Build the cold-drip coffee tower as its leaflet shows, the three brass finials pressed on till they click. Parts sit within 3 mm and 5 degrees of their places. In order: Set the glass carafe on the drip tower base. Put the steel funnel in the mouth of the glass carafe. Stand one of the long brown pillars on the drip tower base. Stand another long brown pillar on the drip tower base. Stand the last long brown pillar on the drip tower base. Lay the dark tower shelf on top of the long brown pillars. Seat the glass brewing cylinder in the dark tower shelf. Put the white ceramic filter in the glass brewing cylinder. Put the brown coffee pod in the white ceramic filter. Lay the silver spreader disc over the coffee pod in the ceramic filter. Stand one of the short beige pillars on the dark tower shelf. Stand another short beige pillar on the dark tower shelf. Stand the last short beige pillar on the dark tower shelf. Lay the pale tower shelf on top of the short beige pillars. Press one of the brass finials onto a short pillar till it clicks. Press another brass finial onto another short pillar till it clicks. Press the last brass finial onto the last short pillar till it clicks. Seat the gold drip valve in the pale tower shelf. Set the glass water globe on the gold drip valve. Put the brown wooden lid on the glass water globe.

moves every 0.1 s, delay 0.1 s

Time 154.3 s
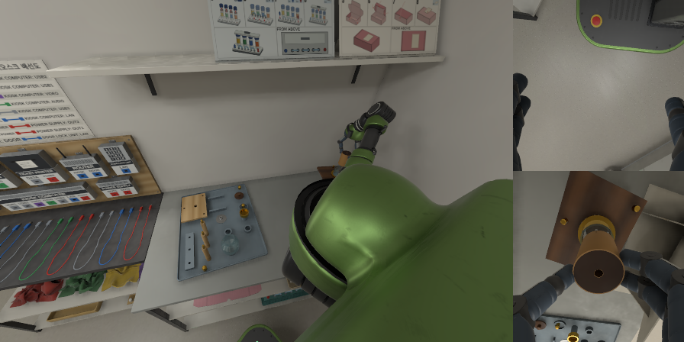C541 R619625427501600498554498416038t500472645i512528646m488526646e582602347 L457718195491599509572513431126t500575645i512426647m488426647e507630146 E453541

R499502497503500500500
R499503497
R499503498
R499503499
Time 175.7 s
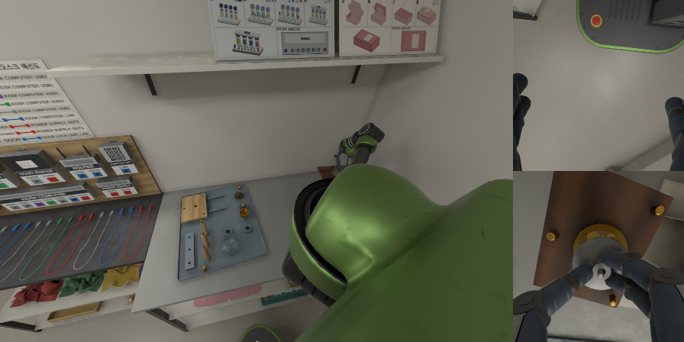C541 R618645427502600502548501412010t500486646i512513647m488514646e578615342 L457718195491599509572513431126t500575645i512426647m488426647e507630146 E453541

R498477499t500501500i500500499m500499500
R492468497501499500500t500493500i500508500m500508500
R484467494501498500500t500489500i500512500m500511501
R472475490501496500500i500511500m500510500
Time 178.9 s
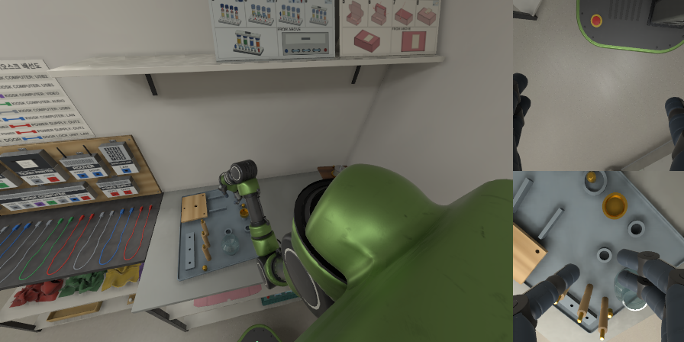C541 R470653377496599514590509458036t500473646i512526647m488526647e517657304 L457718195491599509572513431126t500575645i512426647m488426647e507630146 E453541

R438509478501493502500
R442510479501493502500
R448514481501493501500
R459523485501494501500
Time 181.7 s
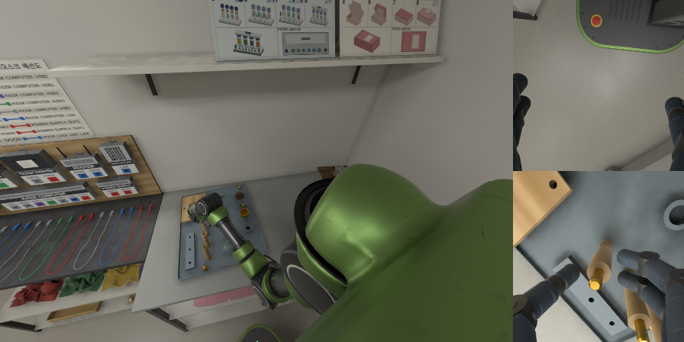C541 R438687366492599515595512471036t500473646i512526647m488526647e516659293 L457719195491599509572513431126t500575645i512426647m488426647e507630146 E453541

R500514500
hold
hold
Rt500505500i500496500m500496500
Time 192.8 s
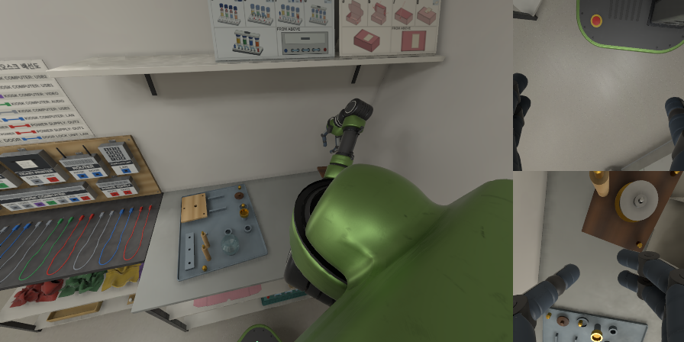C541 R592620429505599510551506414036t500473645i512526647m488526646e566620346 L457718194491599509572513431126t500575645i512426647m488426647e507630146 E453541

R443514469499491501500
R443515468501491500500
R443515468505491499500
R443515468506491499500
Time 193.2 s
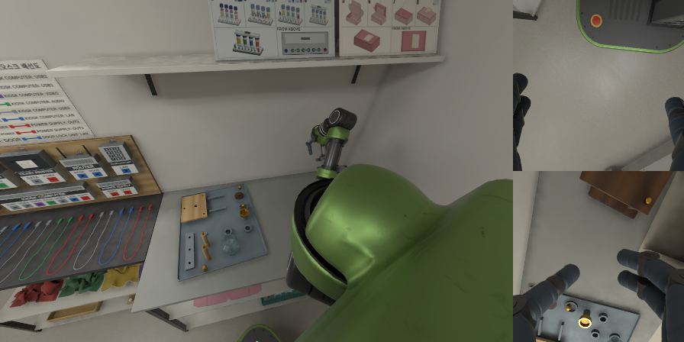C541 R572625418504599511560506420036t500473645i512526647m488526646e556632340 L457718195491599508572513431126t500575645i512426647m488426647e507630146 E453541

R443515468506491499500
R443514468505491500500
R443515468504491500500
R443514469502491501500
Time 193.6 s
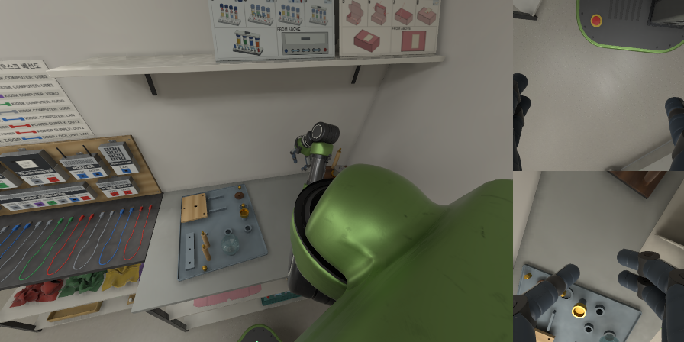C541 R552630408504598520569511428036t500473645i512526647m488526646e546644329 L457718195491599509572513431126t500575645i512426647m488426647e507630146 E453541

R443514469501491501500
R444514469500491502500
R444514468499491502500
R444514469498491501500
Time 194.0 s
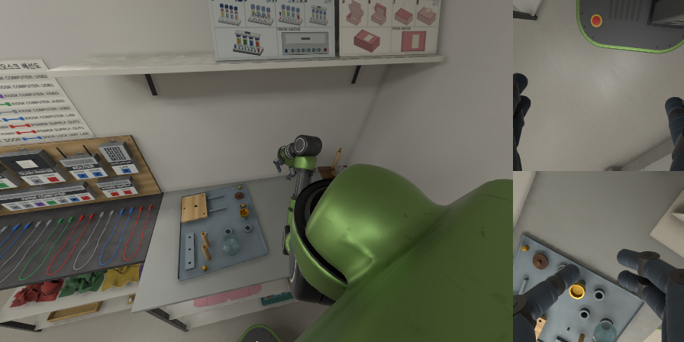C541 R532635398501598522576513436036t500473645i512526647m488526646e537651320 L457718195491599509572513431126t500575645i512426647m488426647e507630146 E453541

R444514469497492501500
R444514469496492501500
R444513469495491501500
R444513470494491500500
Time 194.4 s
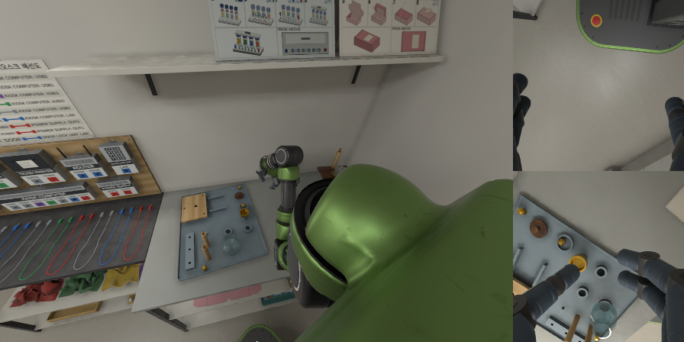C541 R512640387498598518582512444036t500473645i512526647m488526646e529655312 L457718195491599509572513431126t500575645i512426647m488426647e507630146 E453541

R444513470494491500500
R444514470493491499500
R444514470493491499500
R444514470493491498500
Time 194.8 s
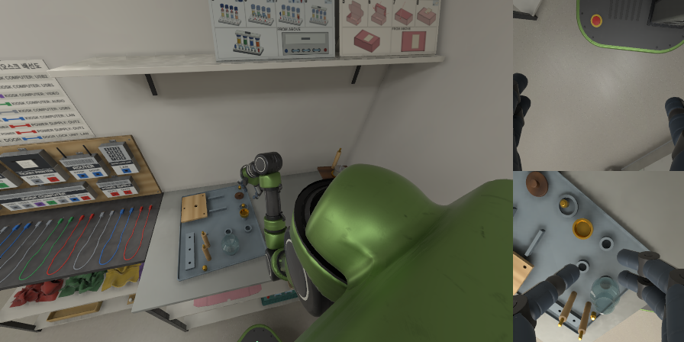C541 R493645377498599510588507453036t500473645i512526647m488526646e523656308 L457718195491599509572513431126t500575645i512426647m488426647e507630146 E453541

R444514470493491498500
R444514469495491498500
R444514469496492499500
R445514469498492500500
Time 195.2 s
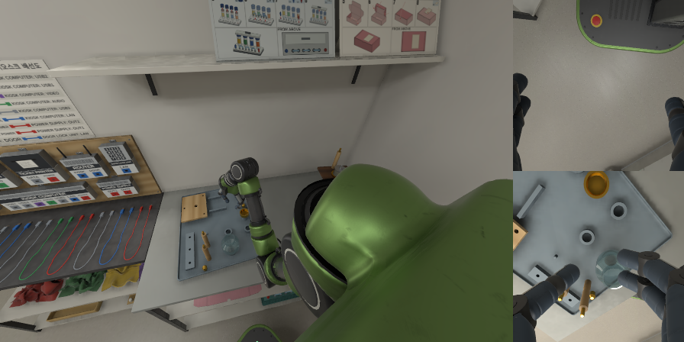C541 R473651366500600503593501462036t500473645i512526647m488526646e516656304 L457718195491599509572513431126t500575645i512426647m488426647e507630146 E453541

R445514470498492501500
R447514471499491501500
R451516473499492501500
R459522477499493501500
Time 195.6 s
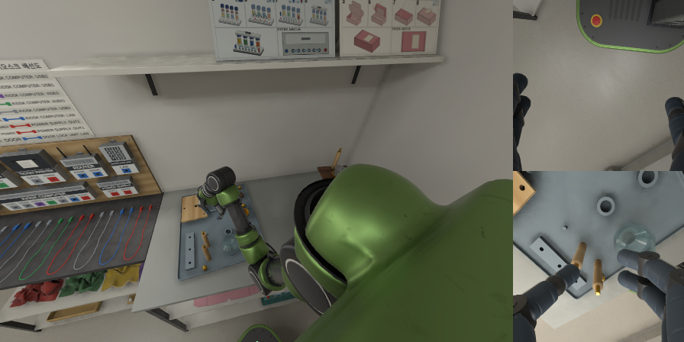C541 R453656356500600501596500472036t500473645i512526647m488526646e511656300 L457719195491599509572513431126t500575645i512426647m488426647e507630146 E453541

R470531483499494501500
R481535489
R491532494
R497522497
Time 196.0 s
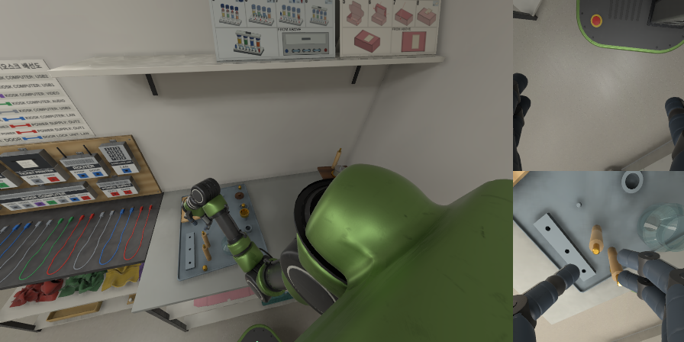C541 R439666350500600500598500479036t500473645i512526647m488526646e509657296 L455718195491599509572513432126t500575645i512426647m488426647e506629147 E453541

R500512499
hold
hold
hold
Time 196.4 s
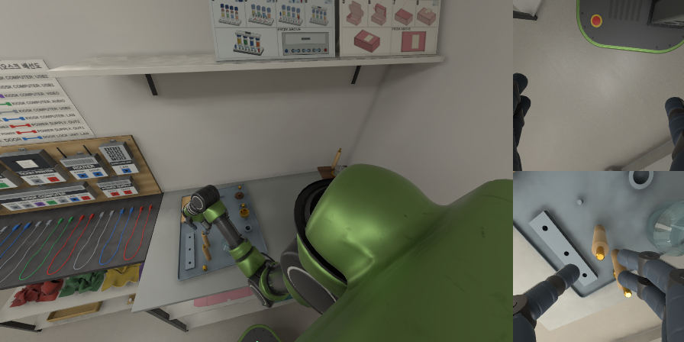C541 R442671350500600500598500478036t500473645i512526647m488526646e513658294 L457719195491599509572513431126t500575645i512426647m488426647e507630146 E453541

hold
hold
R502499500
R502498500
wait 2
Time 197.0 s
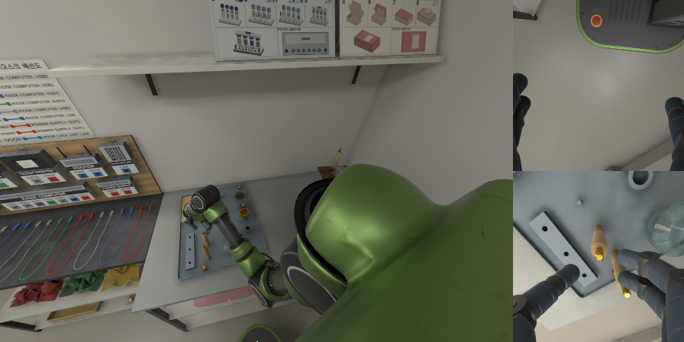C541 R443671350499600500598501478036t500473645i512526647m488526646e513658294 L457719195491599509572513431126t500575645i512426647m488426647e507630146 E453541

hold
R500510500500499499500
R500520500
R501528500
R501530500
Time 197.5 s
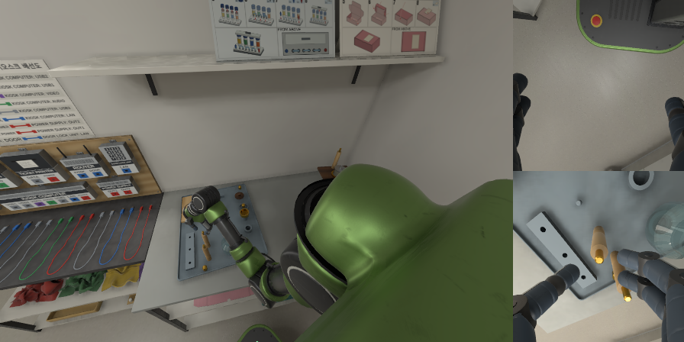C541 R443675350500600500598499479036t500473645i512526647m488526646e515659293 L457719195491599509572513431126t500575645i512426647m488426647e507630146 E453541

R501531500
R500531499
R500527499
R500522499
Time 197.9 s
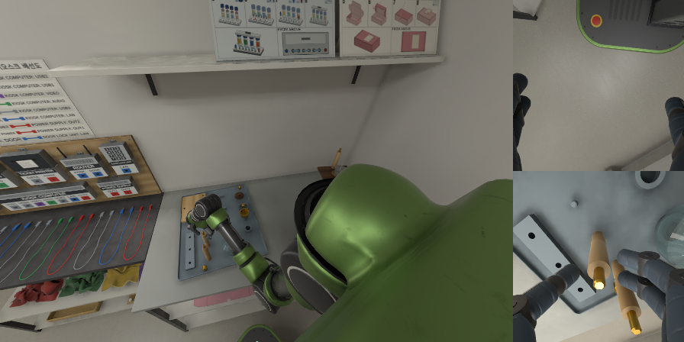C541 R443686350501600499598499479036t500473645i512526647m488526646e518660290 L457719195491599509572513431126t500575645i512426647m488426647e507630146 E453541

R501514499
hold
hold
Rt500504500i500496500m500496500
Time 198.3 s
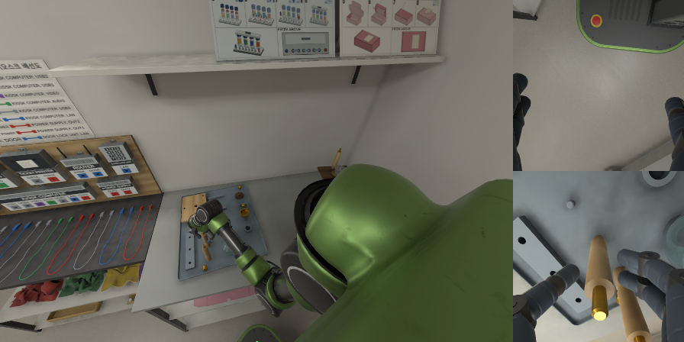C541 R443690350500600500598500479036t500473645i512526647m488526646e519660289 L457719195491599509572513431126t500575645i512426647m488426647e507630146 E453541

Rt500512500i500488500m500488500
Rt500512500i500488500
R500500500t500511500i500489500m500489500
Rt500504499i500496499m500497499
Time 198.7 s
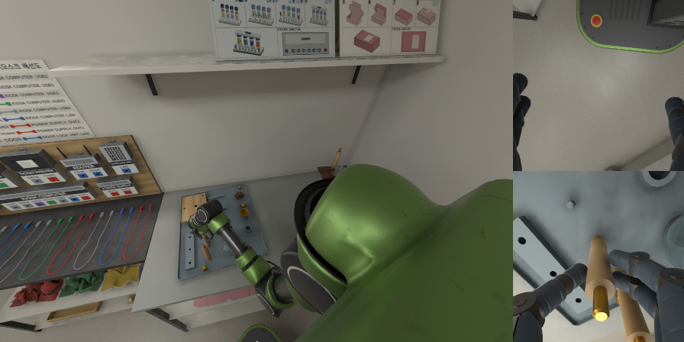C541 R443690350500600500598500479015t500484646i512516647m488515647e519660289 L457719195491599509572513431126t500575645i512426647m488426647e507630146 E453541

Rt500508496i500493497m500495498
Rt500512494i500490495m500493496
hold
Rt500511496i500488496m500492497
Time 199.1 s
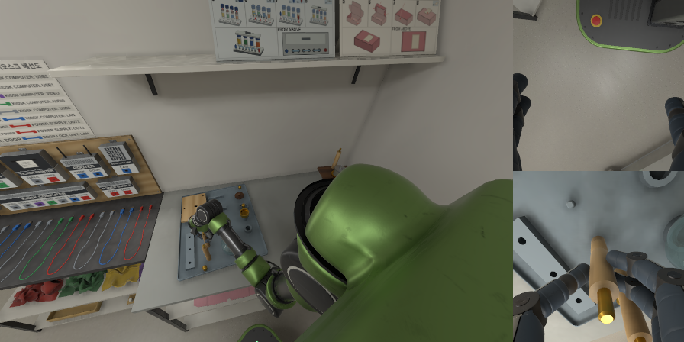C541 R443691350500600500598500479012t500486645i512516647m488513646e519660289 L457719195491599509572513431126t500575645i512426647m488426647e507630146 E453541

Rt500509497i500490497m500494499
Rt500508497
hold
R500497500
R500489500
R501478500
R504463501
